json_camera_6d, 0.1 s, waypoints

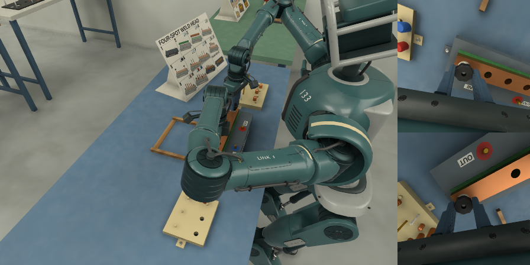R 142 -113 1062, 1 74 67, -59 55 -59, 31. L 52 53 883, 2 74 67, 23 -66 72, 31. Base. Camera 736, -1 -74 -68
{"right": {"position": [0.142, -0.113, 1.062], "rotation": [0.806, 0.392, -0.443, -0.591, 0.548, -0.592], "gripper": 0.031}, "left": {"position": [0.052, 0.053, 0.883], "rotation": [-0.973, -0.143, 0.183, 0.232, -0.657, 0.717], "gripper": 0.031}, "base": [0.000, 0.000, 0.000]}

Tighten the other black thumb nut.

{"right": {"position": [0.142, -0.113, 1.060], "rotation": [0.219, 0.660, -0.719, -0.976, 0.155, -0.154], "gripper": 0.000}, "left": {"position": [0.051, 0.052, 0.882], "rotation": [-0.576, -0.545, 0.609, 0.817, -0.397, 0.418], "gripper": 0.000}, "base": [0.000, 0.000, 0.000]}
